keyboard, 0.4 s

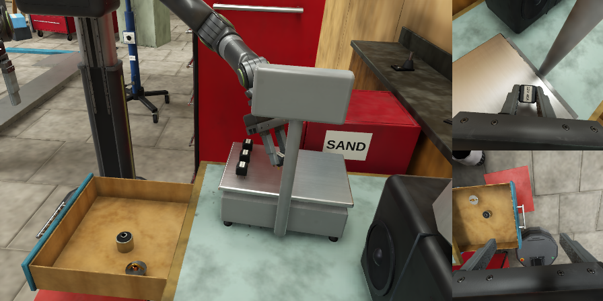R -507 310 715, 0 100 0, -100 0 9, 110. L 143 442 712, 32 84 -44, -81 0 -59, 27. Camera 754, 2 51 86, 100 -3 0

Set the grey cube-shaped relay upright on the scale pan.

L> d1 f6 s1 e1 x27
